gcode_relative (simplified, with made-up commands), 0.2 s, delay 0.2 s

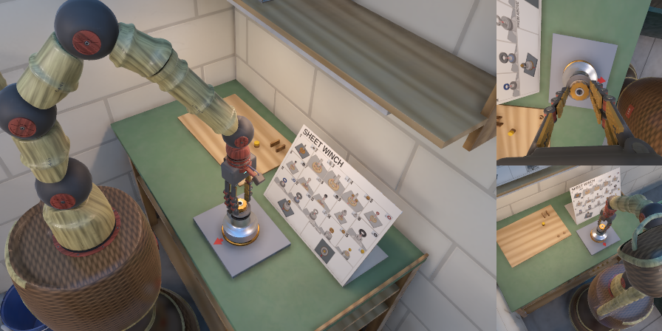R 460 -104 166, 0 0 -100, -96 -28 0, 48. Base. Camera 128 -778 1104, 33 61 -72, 88 -47 0

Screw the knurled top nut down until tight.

G91 G1 X-0.1 Y0.1 Z0.6 A0.0 B0.1 C3.8 S48.0
